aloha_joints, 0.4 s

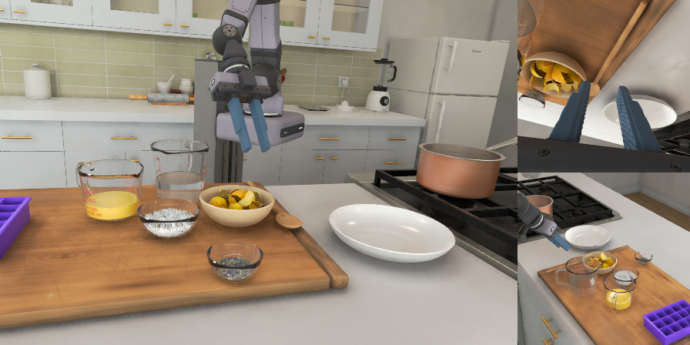R joints 81 4 133 64 31 -106, 248 -379 133, 52 -34 -78, 49 87 -6, 36. Torso joints 847. Camera 630 -1089 303, -44 85 -27, 88 48 6
[1.413, 0.071, 2.314, 1.110, 0.543, -1.847, 0.28, 0.847]

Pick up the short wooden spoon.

[1.336, 0.168, 2.464, 1.918, 0.456, -2.441, 0.26, 0.847]
